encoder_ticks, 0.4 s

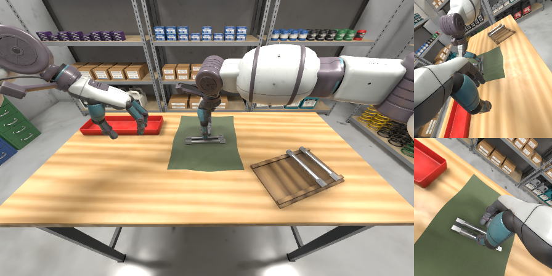R joints 131 30 -97 102 78 -80 74, 732 9 30, -36 0 -93, 93 0 -36, 32, tips 22 32 153, 30 84 155, 6 84 154. L joints 112 72 -62 120 107 -69 -24, 615 253 139, 0 -1 -100, -35 94 -1, 56, tips 21 -20 153, 30 -96 155, 6 -96 155. Torso joints 275. Base. Head 0 42. Camera 263 0 430, 74 0 -67, 0 -100 0
3544,2390,947,3210,2936,1139,2887,32,22,32,153,30,84,155,6,84,154,3318,2870,1337,3410,3270,1260,1776,56,21,-20,153,30,-96,155,6,-96,155,275,0,0,2048,2049,2528

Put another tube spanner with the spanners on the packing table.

3549,2388,953,3202,2944,1133,2878,32,22,32,153,30,84,155,6,84,154,3318,2870,1337,3411,3270,1260,1777,56,22,-20,153,30,-96,154,6,-96,154,275,0,0,2048,2049,2528
